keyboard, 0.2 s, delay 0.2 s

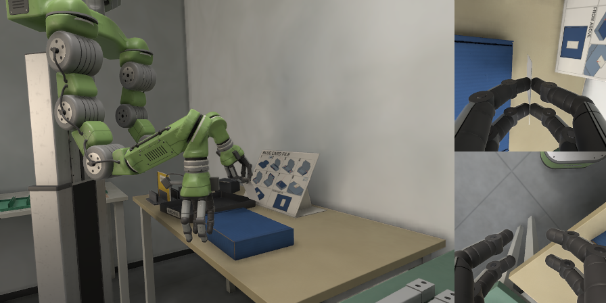R -77 247 717, 0 100 0, 17 0 99, 39, tips 18 -27 146, 18 27 146, -18 27 146, -18 -27 146. L 60 197 1178, 43 86 27, 74 -51 45, 0, tips 18 6 146, 18 -5 146, -18 -6 147, -18 6 147. Base. Camera 388, 0 7 100, 100 4 0

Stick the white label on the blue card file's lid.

L> a1 s3
